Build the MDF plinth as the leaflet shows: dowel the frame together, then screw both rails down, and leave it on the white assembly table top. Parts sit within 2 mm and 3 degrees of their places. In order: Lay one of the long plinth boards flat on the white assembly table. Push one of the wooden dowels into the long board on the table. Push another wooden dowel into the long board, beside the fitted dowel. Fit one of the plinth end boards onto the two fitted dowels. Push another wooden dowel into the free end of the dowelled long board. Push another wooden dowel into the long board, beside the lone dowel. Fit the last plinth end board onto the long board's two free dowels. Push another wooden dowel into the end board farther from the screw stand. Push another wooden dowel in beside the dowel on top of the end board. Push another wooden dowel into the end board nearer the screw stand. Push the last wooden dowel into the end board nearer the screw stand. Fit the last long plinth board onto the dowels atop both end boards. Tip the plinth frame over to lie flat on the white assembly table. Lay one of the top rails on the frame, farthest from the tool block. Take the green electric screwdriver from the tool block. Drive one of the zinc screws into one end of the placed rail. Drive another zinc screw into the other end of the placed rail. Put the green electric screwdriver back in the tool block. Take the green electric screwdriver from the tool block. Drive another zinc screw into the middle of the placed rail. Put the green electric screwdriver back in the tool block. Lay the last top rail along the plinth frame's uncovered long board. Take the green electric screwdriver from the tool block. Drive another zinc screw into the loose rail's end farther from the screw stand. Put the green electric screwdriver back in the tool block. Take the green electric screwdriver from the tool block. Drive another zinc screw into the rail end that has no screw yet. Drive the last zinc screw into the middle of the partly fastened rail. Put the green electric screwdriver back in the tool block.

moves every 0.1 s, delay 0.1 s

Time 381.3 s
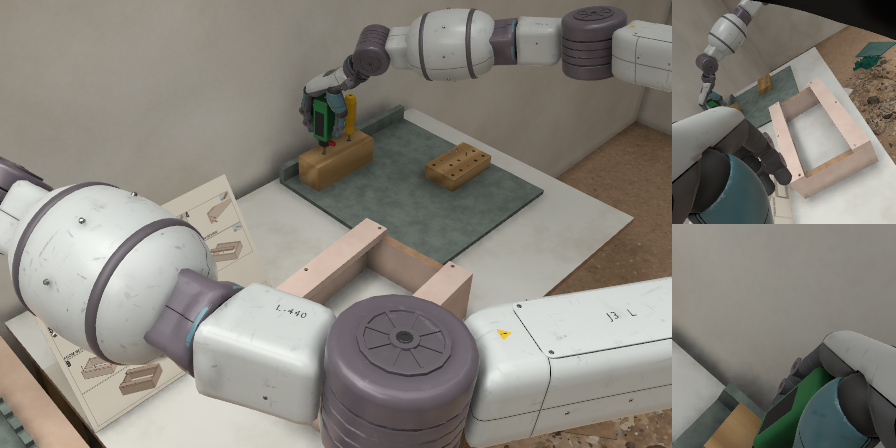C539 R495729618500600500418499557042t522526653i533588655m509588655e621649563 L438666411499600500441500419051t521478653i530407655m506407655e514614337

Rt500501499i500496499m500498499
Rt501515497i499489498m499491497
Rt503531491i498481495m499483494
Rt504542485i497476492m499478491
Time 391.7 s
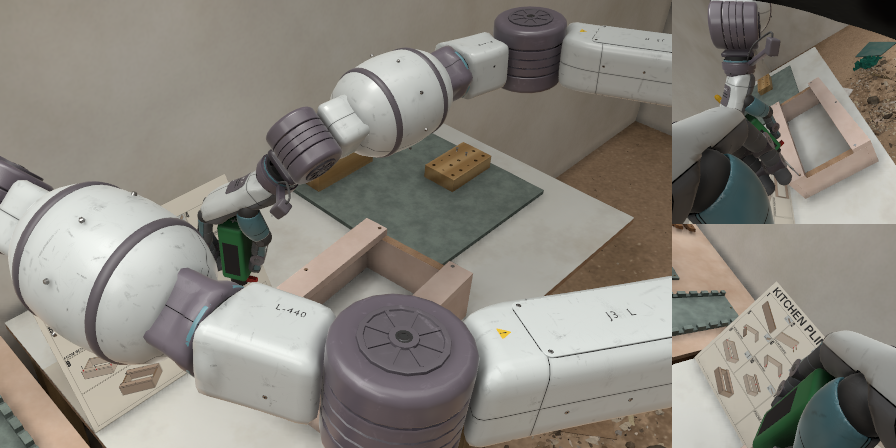C539 R463695463502600500404502528035t522529653i534585655m509585654e580634525 L438666412499600500441500419051t521478653i530407655m506407655e514614337

R501512500
R499512501
R499506500
R501505499
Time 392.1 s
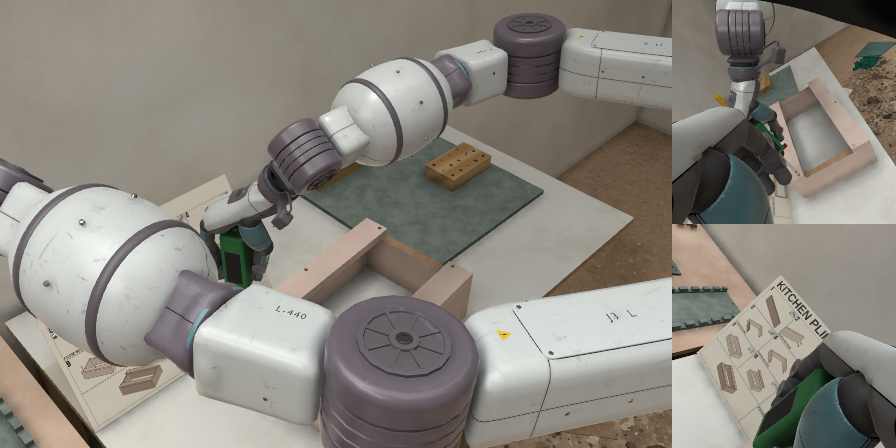C539 R463700463502600500404502528035t522529653i534585655m509585655e581637525 L438666411500600500441500419051t521478653i530407655m506407655e514614337

R502506499e500501499
R501508500e499501499
R499509501e499502499
hold
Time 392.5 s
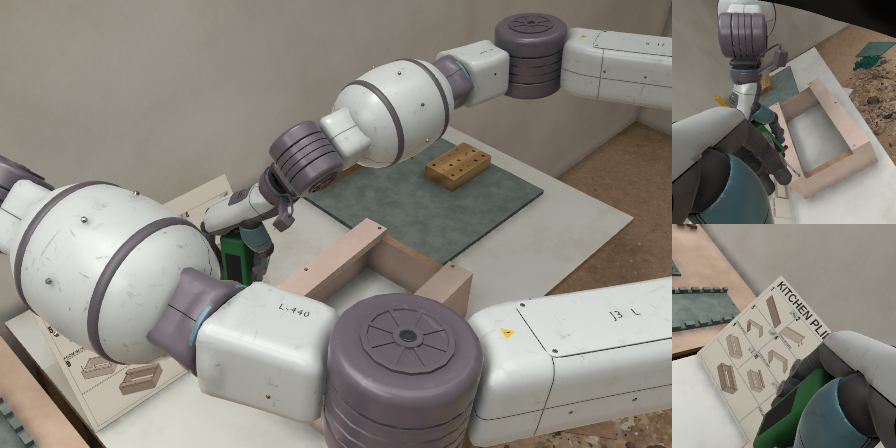C539 R463700463501600500404501528035t521529653i534584655m509585655e581636525 L439666411499600500441500419051t521478653i530407655m506407655e514614337

hold
hold
hold
R500509500
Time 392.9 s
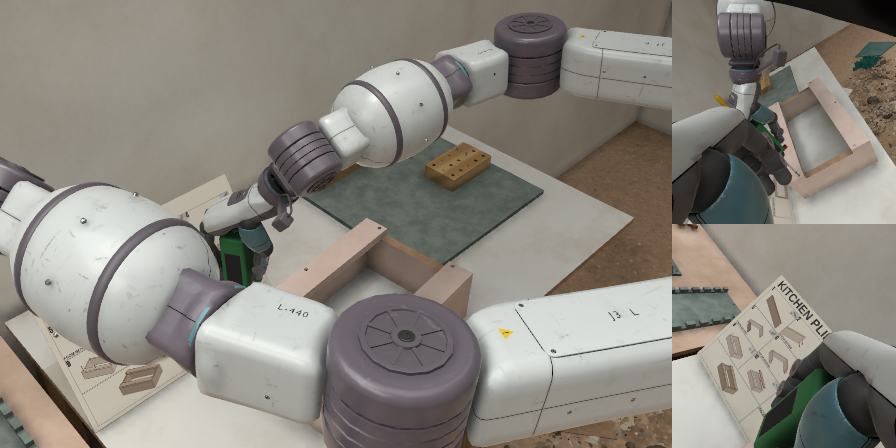C539 R463700463502600500404501527035t520529653i534584655m509585654e581636525 L439666411500600500441500419051t521478653i530407655m506407655e514614337

R500510500
R500512501
R500512501
R500513501
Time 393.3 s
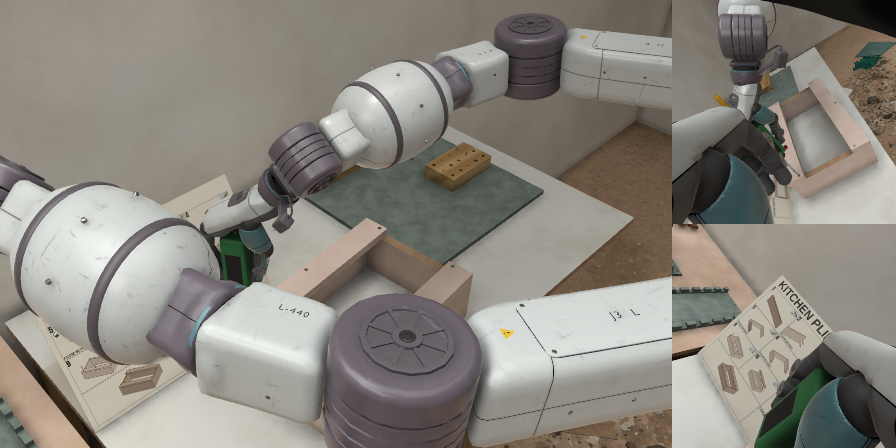C539 R463701463501600500404501527035t520529653i534584655m509585654e581637525 L439666411499600500441500419051t521478653i530407655m506407655e514614337

R500513501
R500513501
R500513501
R500513501
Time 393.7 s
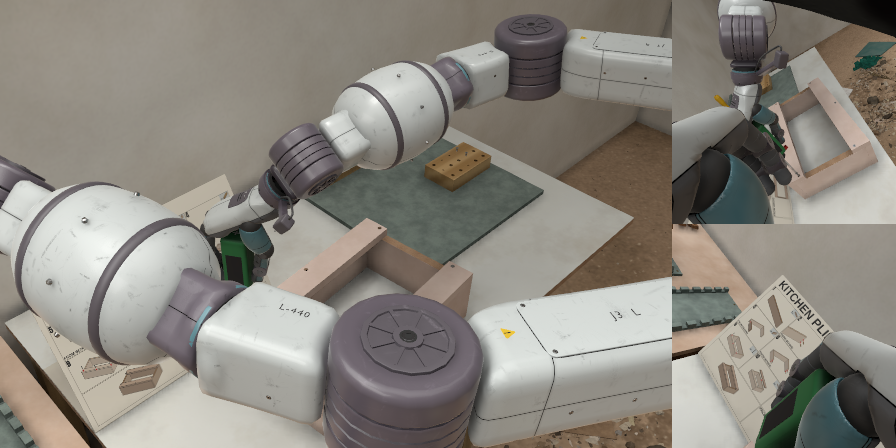C539 R463701463501600500404501527035t519529653i534583655m509585654e581637525 L439666411499600500441500419051t521478653i530407655m506407655e514614337

R500514501
hold
hold
R500513502
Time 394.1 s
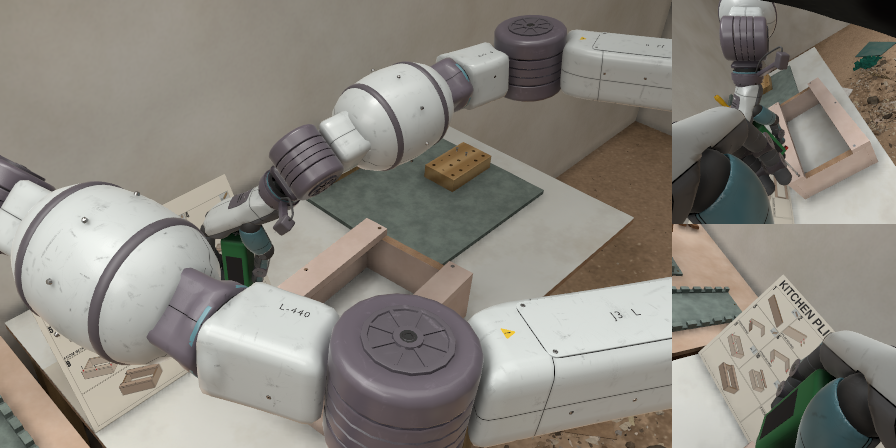C539 R463701463501600500404501527035t518529653i534583655m510585654e581637525 L439666411499600500441500419051t521478653i530407655m506407655e514614337

R500513502
R500514501
hold
hold
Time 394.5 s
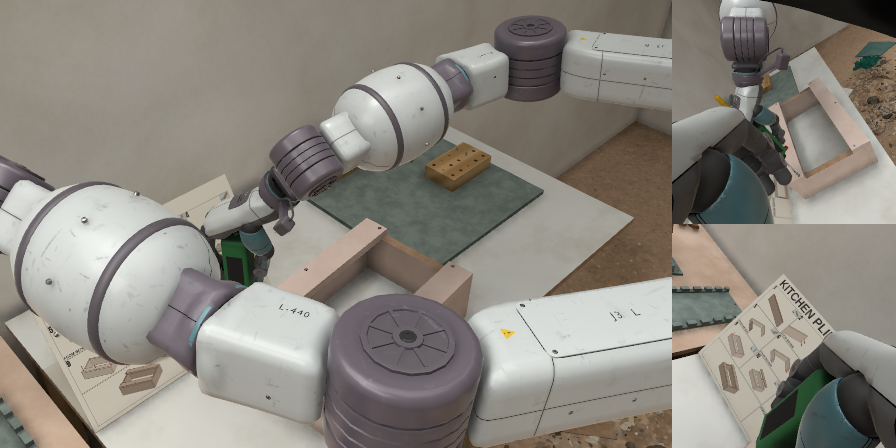C539 R463702463501600500404501527035t517529652i534583655m510585654e581638525 L439666411499600500441500419051t521478653i530407655m506407655e514614337

R500514502
hold
hold
R500514501
